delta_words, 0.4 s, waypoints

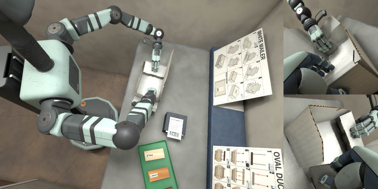R 106 895 353, 22 98 -1, 13 -1 99, 0, tips 14 30 103, 17 40 104, 3 38 103, -10 44 100. L 122 874 565, -3 96 -29, 3 29 96, 48, tips 14 -14 106, 17 -71 106, 4 -77 106, -10 -77 102. Base. Camera 1744, 5 92 38, 100 -5 0

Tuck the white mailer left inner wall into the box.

R left 2 down 5 near 1 tipleft 1t500525489i498477485m501497498r500500500 L right 9 down 25 near 1 tipaway 14 ccw 2 tipright 2 close 3t498500499i500502500m500503500r500501500 B500500499
